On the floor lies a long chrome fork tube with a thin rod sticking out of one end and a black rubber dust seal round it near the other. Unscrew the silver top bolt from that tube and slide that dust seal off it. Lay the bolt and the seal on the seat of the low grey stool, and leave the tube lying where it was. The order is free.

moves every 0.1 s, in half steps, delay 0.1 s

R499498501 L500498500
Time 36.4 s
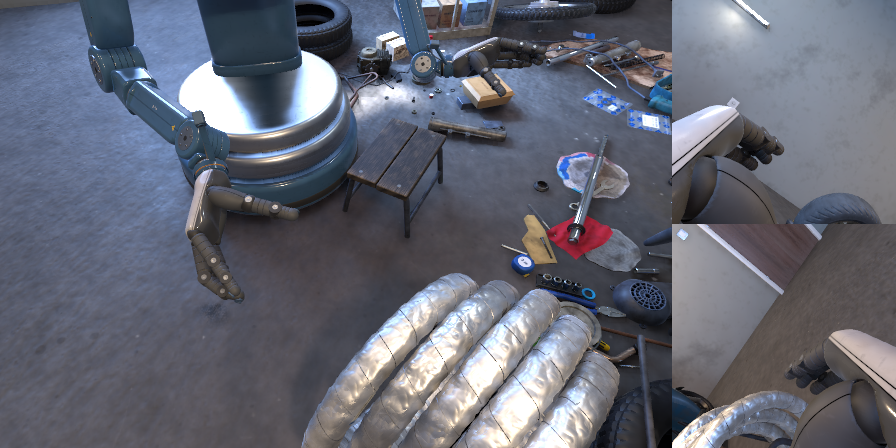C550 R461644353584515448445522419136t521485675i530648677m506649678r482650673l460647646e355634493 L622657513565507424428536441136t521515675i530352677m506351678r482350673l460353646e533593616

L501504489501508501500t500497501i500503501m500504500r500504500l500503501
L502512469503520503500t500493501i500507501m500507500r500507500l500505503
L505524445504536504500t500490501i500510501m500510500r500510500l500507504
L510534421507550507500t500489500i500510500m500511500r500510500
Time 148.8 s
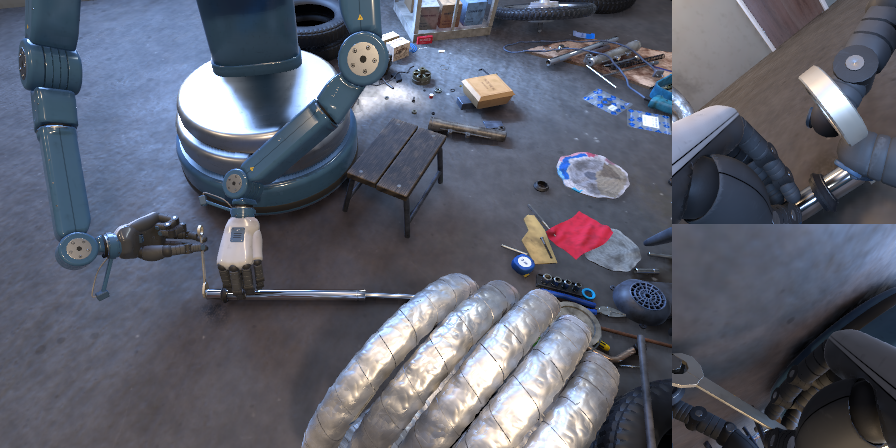C550 R399718414599511503491557582006t521550677i534577678m509578678r486561579l469559572e327623474 L424739393498596471501529596003t519448676i529429674m505419677r483425672l461422655e510622472

R499522523474500501500
R499524523474500501500
R497524521477500502500
R498516513
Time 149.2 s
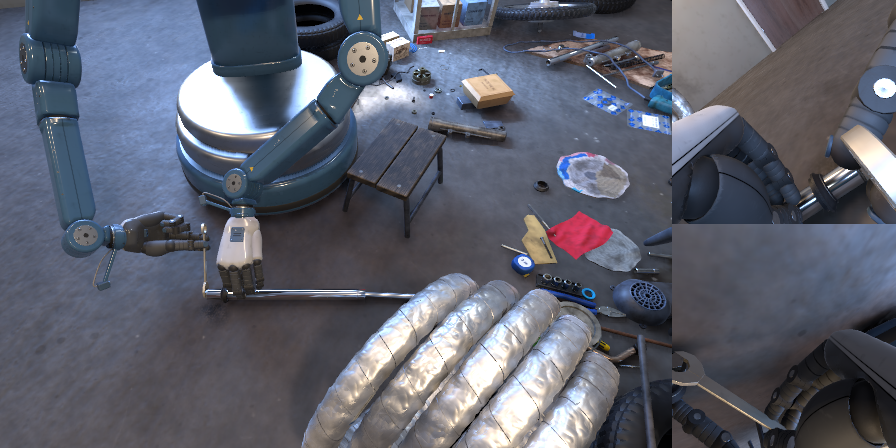C550 R399722418599511502491570570006t522550677i534577678m509578678r486561579l469559572e322624483 L424739393498596471501529596002t519449677i529431673m505419676r483427671l461422655e510622472

Lt503485496i501495503m501503501
R499504501499500501500 Lt503490497i501492503m501501501r499498501
Lt502492498i501491504
hold
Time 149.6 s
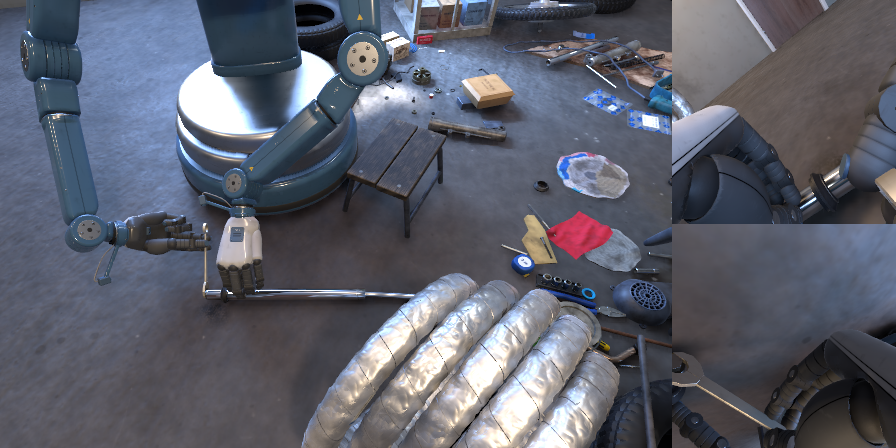C550 R399724420599511501491574566006t522550677i534577678m509578678r486561579l469559572e321624486 L424739393498596471501529596002t520449677i529433673m506420676r483426672l461422655e510622472

hold
R500504500 L509534495503502506500t502493498i501490504r500498500l500498500
L510536493502502511500t502496499i501488505m500500502r500495501l500495500
R500506500 L512538495502502511500t502498500i501486505m500499502r500494501l500494500
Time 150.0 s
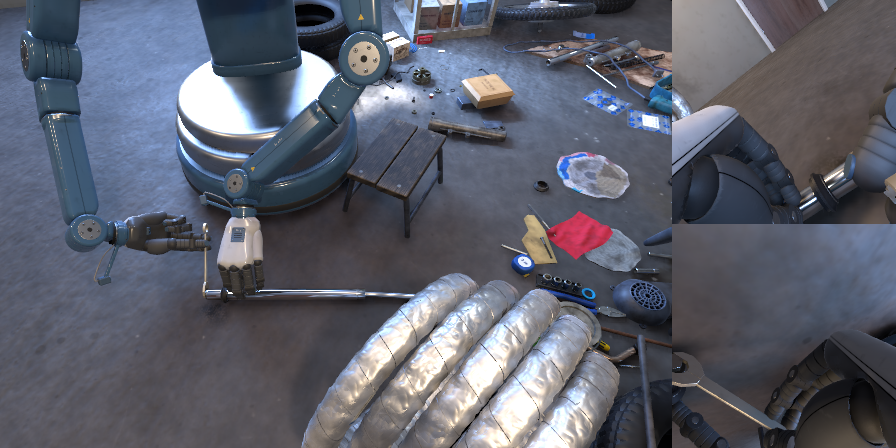C550 R399724420599511501491575566006t522550677i534577678m509578678r486561579l469559572e321624486 L424739392496596471501529596003t520450677i529433673m506420675r482424672l461421655e510622472

R500508500499500501500 L512540495502504511500i501485506r500495500
R500514506491500502500 Li501482507m500499503
R498522513481500503500t508529490m499492497 Lt502495499i502478507m500500503r500499500
R499528517477500502500 Lt502493498i502475508m500498505
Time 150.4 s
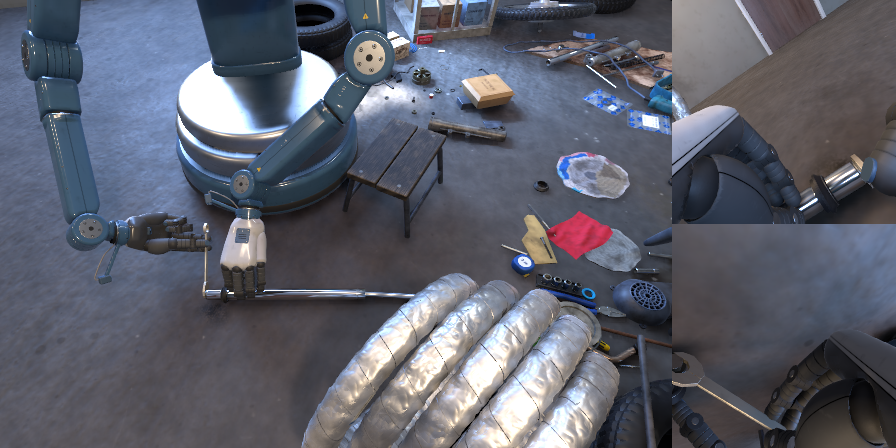C550 R399725420599512501490577563006t521550677i534577678m509577678r486561579l469559572e321624487 L424739392491595471501529596005t520453678i529434673m506420674r482418672l461416655e513622472

R499528514477500502500 Lt502492498i503472509m500498506
R500518508486500502500 Lt502492498i502477508m500493505r500501500l500501500
Lt501492498i501488505m500497501r500503500l500503500
Lt500494499i500496502m500501497r500501500
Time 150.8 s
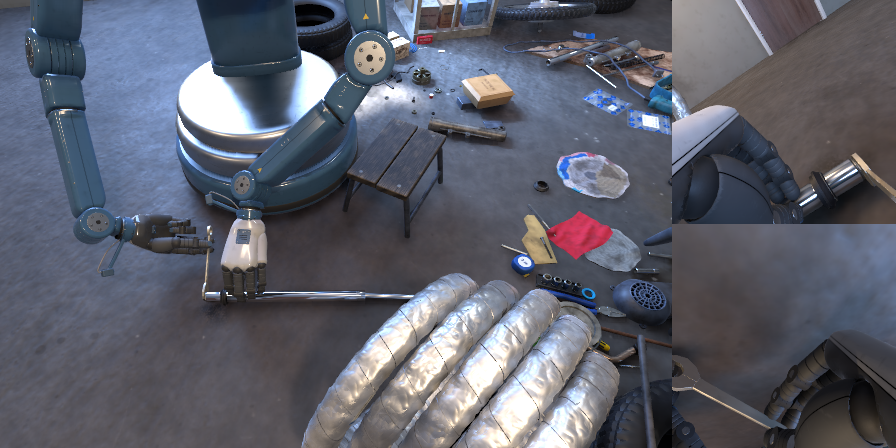C550 R399730422599512500490585552006t522551677i534577678m508579679r486561579l469559572e320625492 L425740391490595471501529596008t522446676i530421677m506412681r482416674l461416655e513622472

Rt507529489m500490494 Li500501501
Lr501504498
R499500501
R499502501
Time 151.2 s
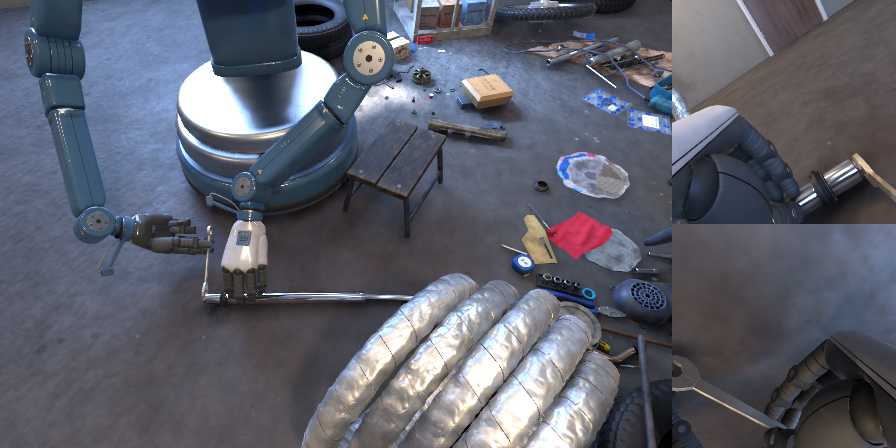C550 R399730423599512500489585552006t522551677i534577678m509579678r486561579l469559572e320625493 L424740391489595471500530596008t522446676i529421677m506414678r482416674l461418655e513622472

R499502501 Lr500503499
hold
R500500503 Lt501493498i500502500
hold
Lt501491497
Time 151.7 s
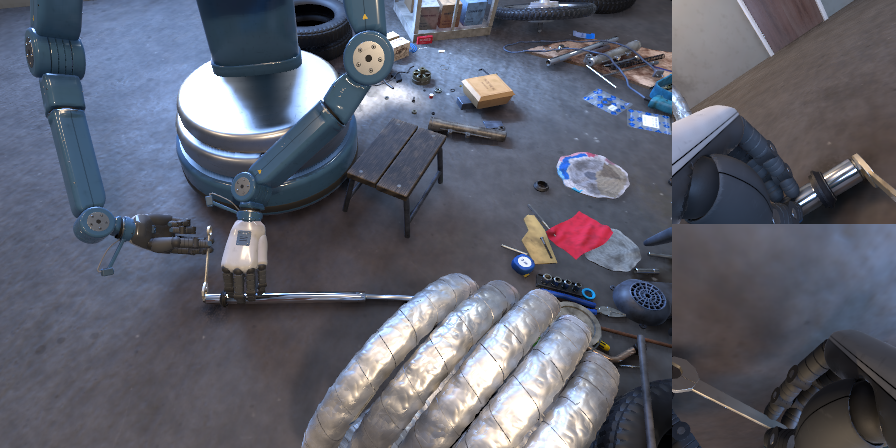C550 R399730423599512500490585552006t522551677i534577678m509580678r486561579l469559572e320625493 L424740391489595471500530596007t521446676i529421677m506414678r482416674l461418655e513622472

R499498501 L507528507
R495496507 L505514506
R491492511 L505490503t501490497i500504499m500503498e515494492
R485486513 L506462500r501504498e534484483
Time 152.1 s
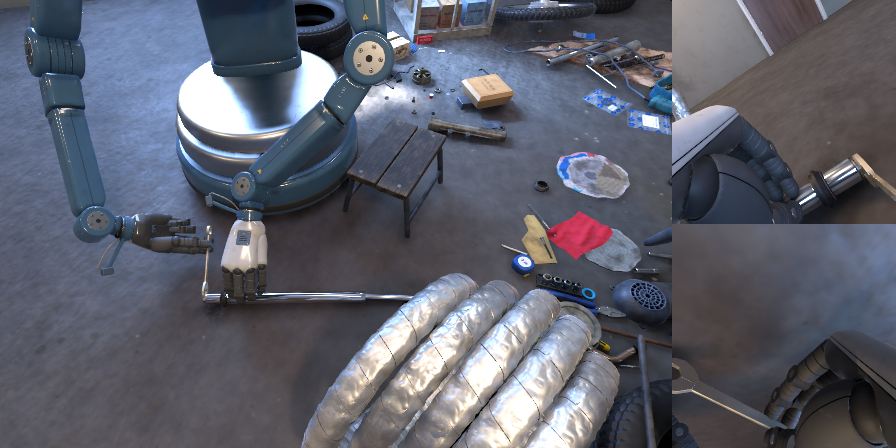C550 R398730424599513500489585552006t522551677i534577678m509580678r486561579l469559572e319625494 L424739391490595471501529596006t522444675i529421677m506413678r482416674l461418655e513622472

R480478510 L519432494499508499500m500503499e562470477
R474470507 L540412491497522494500e597452467
R470468500499500501500 L567414491499534490500t500498499l500497500e621434461
R472468493497500505500t503528490i495482492m499492497 L587422492499542487500t499510502i501497501m500502501r500498501e631420461
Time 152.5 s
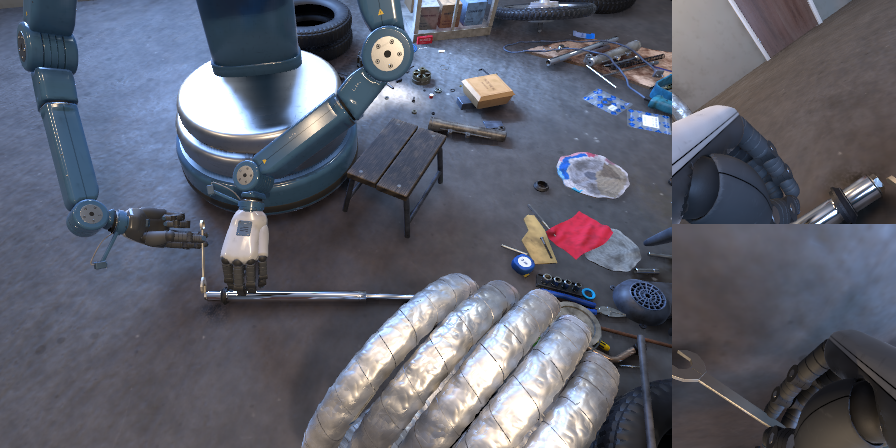C550 R394726426599513500489584552006t525552677i535580679m509578677r486561579l469559572e314622497 L429728391491595472507529595000t522439674i529422677m506417677r483420672l461419655e526617468

R474472489494496514500 L601434499498546486500e629410468
R480476478488492529500 L611454511498546486500e623410481
R482478468483490542500 L621474521498546486500t500503501e613416498
R486480467482490546500 L625484525499548484500e606420510
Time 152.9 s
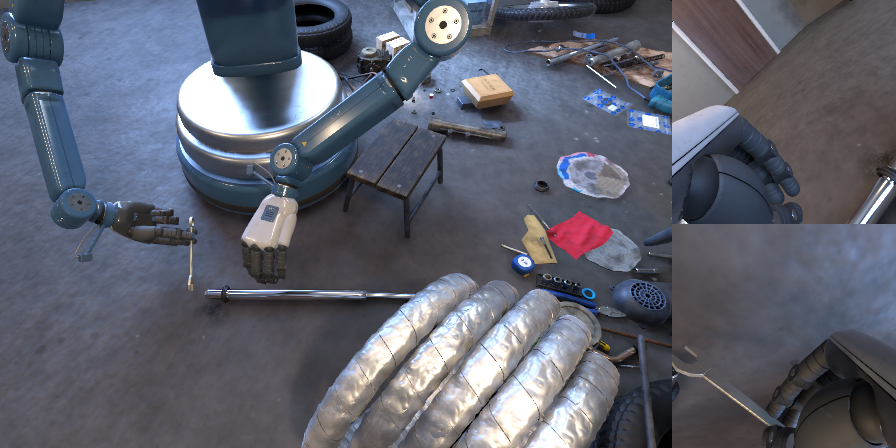C550 R389721423597525501478585548006t525552677i533581679m508578678r486561579l469559572e306617498 L448714391493596472539529587008t521447676i530419678m506418678r483418673l461416655e552599462

R490482471482488546500t502526490i497480492 L626488527499548484500e597424518
R500486473480488547500 L627488528499546484500e589430525
R513492478480490547500 L629488530499546484500e583438536
R531500486480490547500 L627488528499546484500e577448550
